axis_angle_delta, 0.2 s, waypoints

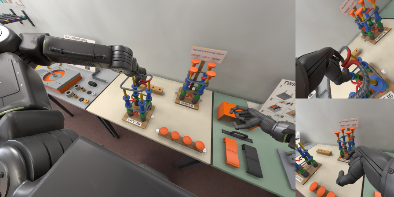R 434 -202 277, -6 75 -66, 100 8 0, 24, tips 14 14 90, 14 64 91, 6 37 62, -9 34 55, -18 33 50. L 459 212 299, 2 4 -100, -100 5 -2, 9, tips 15 -25 90, 15 -54 92, 5 -38 52, -9 -36 47, -18 -35 42. Base. Camera 123 30 641, 58 25 -78, 40 -92 0

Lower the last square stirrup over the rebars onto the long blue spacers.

right position: 0.0 0.0 0.0; rotation: 0.63 0.54 0.55 0.4; gripper: 2.4; thumb: 0.0 0.0 0.1; index: 0.0 0.0 0.0; middle: 0.0 0.0 0.0; ring: 0.0 0.0 0.0; little: 0.0 0.0 0.0
left position: -0.1 -0.1 -7.1; rotation: -0.34 0.93 0.10 1.5; gripper: 0.0; thumb: 0.3 -2.6 -1.7; index: 0.7 2.9 -2.4; middle: 0.0 0.1 0.1; ring: 0.1 0.1 0.1; little: 0.0 0.0 0.0
base: 0.0 0.0 0.0
